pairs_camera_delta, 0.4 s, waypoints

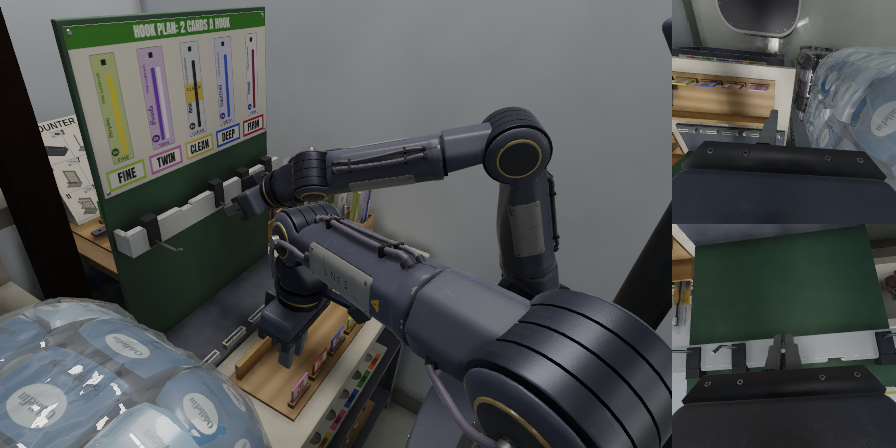R -206 -31 832, -75 22 63, -50 43 -75, 4. L -67 192 620, -16 81 57, -50 43 -75, 17. Base. Camera 721, 8 -84 -54

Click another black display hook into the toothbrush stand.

R: position x=-1 y=+6 z=+4 rotation rx=+0.2 ry=+0.0 rz=-0.1 grip=-4 | L: position x=+0 y=+0 z=+0 | base forward=+0 left=+0 turn_left=+0.0
